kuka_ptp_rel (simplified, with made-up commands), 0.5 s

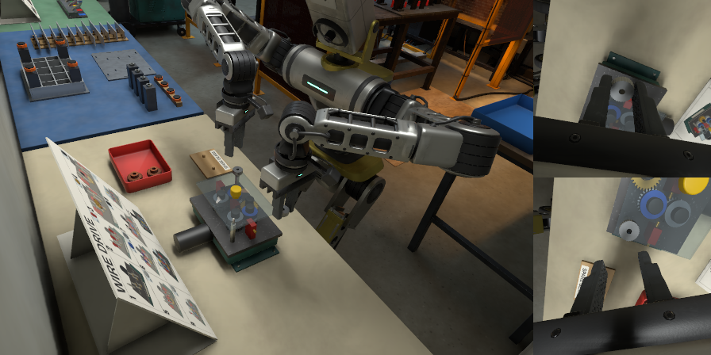R joints 125 15 -109 101 -58 76 143, 379 -12 998, 1 0 -100, 92 40 1, 36. L joints 120 49 -109 106 109 -89 144, 422 217 989, -1 0 -100, 100 2 -1, 25. Torso joints 347. Base. Camera 857 584 1517, -56 -55 -62, -75 65 10

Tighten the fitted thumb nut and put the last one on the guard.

R: PTP_REL {A1 5.68, A2 16.97, A3 -0.15, A4 9.85, A5 0.91, A6 6.27, A7 -5.46}
L: PTP_REL {A1 -6.16, A2 -16.91, A3 0.24, A4 -18.35, A5 0.80, A6 3.28, A7 -2.04}
L: GRIP(18.7)
